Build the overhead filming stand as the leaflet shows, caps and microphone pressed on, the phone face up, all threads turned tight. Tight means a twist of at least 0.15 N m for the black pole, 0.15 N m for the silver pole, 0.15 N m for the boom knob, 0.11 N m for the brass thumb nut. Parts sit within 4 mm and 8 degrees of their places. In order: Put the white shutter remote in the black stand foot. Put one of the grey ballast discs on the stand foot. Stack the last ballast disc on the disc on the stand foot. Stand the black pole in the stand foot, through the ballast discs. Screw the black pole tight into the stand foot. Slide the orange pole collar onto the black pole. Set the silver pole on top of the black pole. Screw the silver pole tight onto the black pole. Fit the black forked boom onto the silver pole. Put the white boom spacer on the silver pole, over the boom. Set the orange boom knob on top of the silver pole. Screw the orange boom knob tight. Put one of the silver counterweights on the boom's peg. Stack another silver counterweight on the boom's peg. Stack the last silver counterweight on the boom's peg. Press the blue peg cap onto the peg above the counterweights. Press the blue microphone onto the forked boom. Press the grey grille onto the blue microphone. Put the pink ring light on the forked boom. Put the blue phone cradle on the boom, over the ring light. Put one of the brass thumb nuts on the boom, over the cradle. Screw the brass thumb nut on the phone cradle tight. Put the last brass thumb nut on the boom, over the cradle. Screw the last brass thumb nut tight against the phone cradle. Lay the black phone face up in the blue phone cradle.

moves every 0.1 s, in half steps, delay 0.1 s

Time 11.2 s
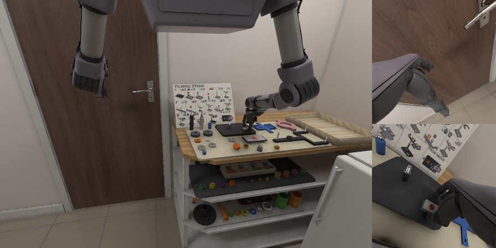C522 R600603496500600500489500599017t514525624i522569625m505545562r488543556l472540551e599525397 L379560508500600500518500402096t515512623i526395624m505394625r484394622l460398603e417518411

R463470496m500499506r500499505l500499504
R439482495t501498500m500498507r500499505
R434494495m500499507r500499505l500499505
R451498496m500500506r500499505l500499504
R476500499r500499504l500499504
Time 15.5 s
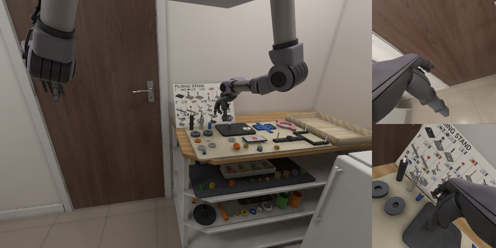C522 R557583497500600500462500593072t515496625i525597626m505571620r489540566l473538560e588513400 L354545455500600500544500410096t515512623i526395624m505394625r484394622l460398603e416503372

Rm500523501
hold
hold
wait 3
R488512482500492500500t500508501i499493501m500498499
R473524463500484500500t500511501i499489501m500494499
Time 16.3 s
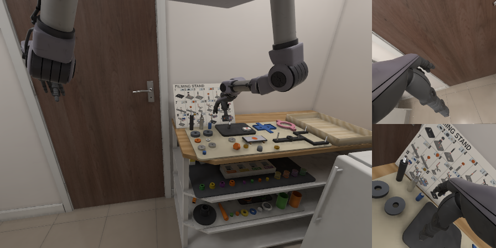C522 R557583497500600500462500593096t515488623i526606624m505606626r489540566l473538560e588513400 L354545455500600500544500410096t515512623i526395624m505394625r484394622l460398603e416503372

R452538444500474500500t500509501i499487501m500491500
R437546438500464500500t500507500i499494500m500490500
R418546443498458501500t500505500i500496500m500494500
R402542456498456501500i500498500m500495500
R391532480500456500500t500504500i500497500m500499500
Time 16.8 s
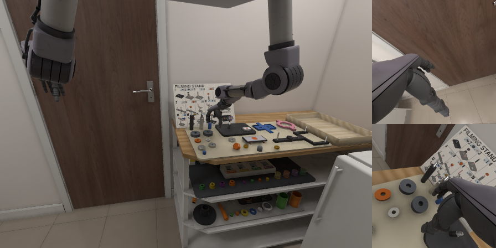C522 R544593484501600500440500580078t515501624i525593625m505595625r489540566l473538560e579515393 L354546455500600500544500410096t515512623i526395624m505394625r484394622l460398603e417503372

R395522498500460500500t500501500i500499500m500497500
R415510510500470503500
R439506511498480501500
R469502507500490500500
hold
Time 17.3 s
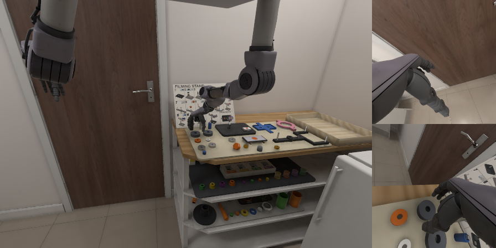C522 R519598483500600500418500558073t515503624i524590625m505592625r489540566l473538560e561517400 L354545455500600500544500410096t515512623i526395624m505394625r484394622l460398603e417503372

hold
hold
hold
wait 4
R501514502
R503528503
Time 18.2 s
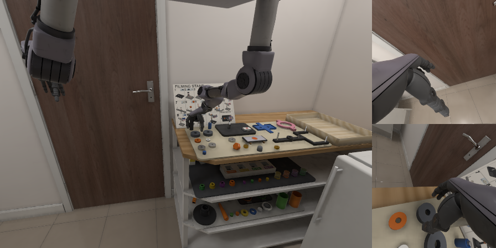C522 R518598483500600500417500556073t515503624i524591625m505591625r489540566l473538560e560517401 L354545455500600500544500410096t515512623i526395624m505394625r484394622l460398603e416503372

R503536503
R501534502
R500528500
R500518500
R500508500
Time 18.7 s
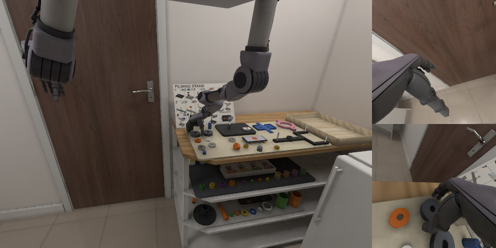C522 R519606484500600500417500556073t515503624i524591625m505591625r489540566l473538560e559517405 L354545455500600500544500410096t515512623i526395624m505394625r484394622l460398603e416503372

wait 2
Rt500503500i500497500m500498500
Rt500506500i499494500m500495500
Rt500506500m500495500
Rt500506500i499494500m500495500
Rt500505500i499494500m500495500
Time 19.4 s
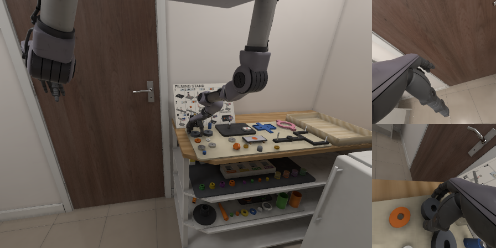C522 R519607484500600500417500556062t515508624i524585625m505587625r489540566l473538560e559517405 L354545455500600500544500410096t515512623i526395624m505394625r484394622l460398603e416503372

Rt500505500m500495500
Rt499500500i500495500m500495500
Rt500499500i500495500m500495500
Ri500500501m500495500
Ri500501500m500495500
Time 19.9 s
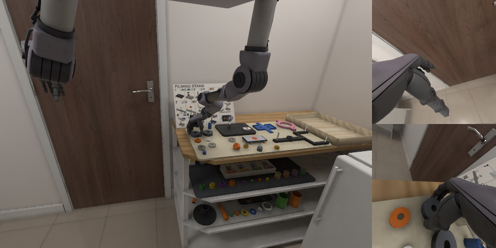C522 R518607484500600500417500556054t515510624i523579626m505579625r489540566l473538560e559517405 L354545455500600500544500410096t515512623i526395624m505394625r484394622l460398603e416503372

Rt500507500i500497500m500499500
Rt501519498i499491498m500494498r500500498l500500498
Rt501529495i499486498m500489497r500500497
Rt502530494i499486497m500487496l500500497
Rt502530494i499484497m500485496r500500497
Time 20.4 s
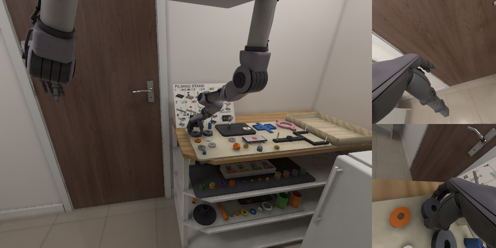C522 R519607484500600500417500556050t514513624i523578625m505579625r489540563l473538557e559517405 L354545455500600500544500410096t515512623i526395624m505394625r484394622l460398603e416503372

Rr500500497l500500498
R500494500t503530494l500500498
R503472500r500500497l500500498
R513446500
R550434501r500501497l500501498
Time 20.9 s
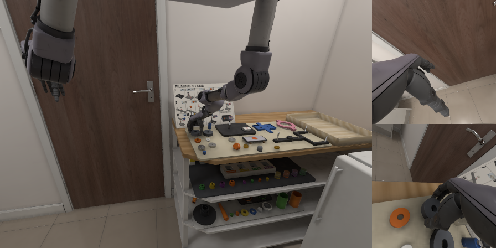C522 R520601484500600500417500556050t514513624i523577625m505578625r489540559l473538554e561517402 L354545455500600500544500410096t515512623i526395624m505394625r484394622l460398603e416503372

R587434499
R613444503
R621456510498502501500r500501498l500501498
R622468527498510501500
R622478545500520500500
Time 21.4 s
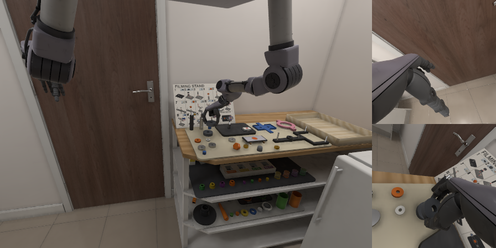C522 R544589484500600500418500558050t514513624i523577625m505578625r488542557l473539552e583514399 L354545455500600500544500410096t515512623i526395624m505394625r484394622l460398603e416503372

R610490563500526500500
R599498571500530500500
R579500565502526499500
R555500545502518499500
R527500524
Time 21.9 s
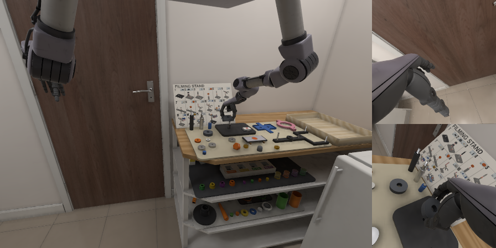C522 R571588501499600500434500575050t514513624i523577625m505578625r488542556l472539551e602506411 L354545455500600500544500410096t515512623i526395624m505394625r484394622l460398603e416503372

R510500510
hold
Rt505530494r500501500l500501499
hold
R500498500500502500500
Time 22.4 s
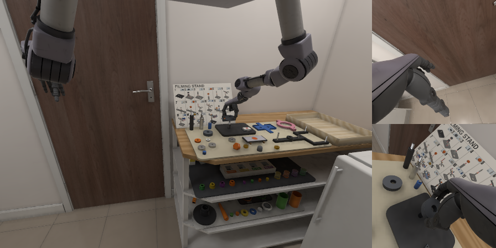C522 R572588502500600500435500576050t515513624i523577625m505578625r488542556l472540551e602505412 L354545455500600500544500410096t515512623i526395624m505394625r484394622l460398603e416503372

R500498500
hold
hold
Rt502531494
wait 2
R500508497
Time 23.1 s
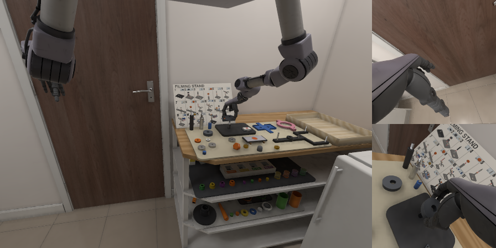C522 R572588502500600500436500576050t516513624i523577625m505578625r488543556l472540550e602506412 L354545455500600500544500410096t515512623i526395624m505394625r484394622l460398603e416503372

R499518496
R499522496
R500520500
R500524500
R500532500
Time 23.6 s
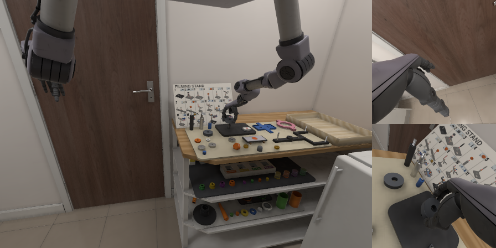C522 R572593501500600500436500576050t516513625i523577625m505578625r488543556l472540550e599507413 L354545455500600500544500410096t515512623i526395624m505394625r484394622l460398603e417503372

R500540500
R500540503t501530493
R500532500
R500520500
R500510500
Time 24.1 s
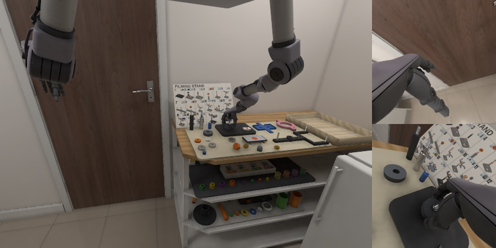C522 R572603501500600500436500576050t514513624i523577625m505578625r488543556l472540550e593509417 L354545455500600500544500410096t515512623i526395624m505394625r484394622l460398603e417503372

hold
R501500502
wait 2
R500500500t503523496i499489498m500489497
R500500500500498500500t501508500i500496500m500496500
Rt500499500i500501500m500501500
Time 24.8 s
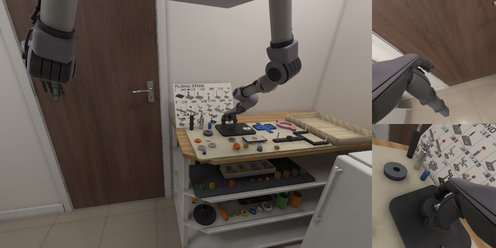C522 R572604501500600500435500576050t514513624i523577625m505578625r488543556l472540550e592509417 L354545455500600500544500410096t515512623i526395624m505394625r484394622l460398603e416503372

R500500500500500500500
Ri500501500m500501500
Rt499500500i500501500m500501500
Rt500498500i500503500m500503500
R500496500t500494500i501507500m500507500r500499503l500499503
R499478498t501492500i501508500m500508500r500499505l501498505
R492462496t501496500r500499505l501497506
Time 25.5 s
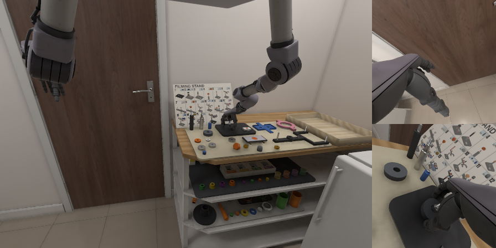C522 R572602501500600500435500576065t514506624i524585625m505586625r488542558l473539553e594509416 L354545455500600500544500410096t515512623i526395624m505394625r484394622l460398603e416503372

R465460485500492500500r500499506l500498505
R435468473500484500500r500499505l500500504
R411486464500480500500t500501500r500499504
R402504459500480500500t500501500l500500502
R398512460498478501500r500499501
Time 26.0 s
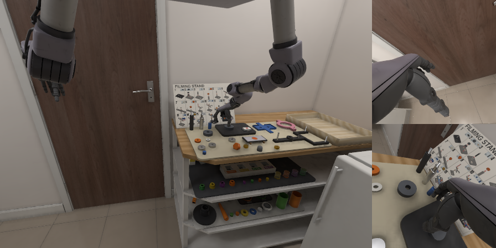C522 R558595495500600500427500568069t515504624i524588625m505589625r489541565l473538559e592511410 L354545455500600500544500410096t515512623i526395624m505394625r484394622l460398603e416503372

R406512463498480501500
R426508472500484500500
R448508478500488500500
R473504489
hold
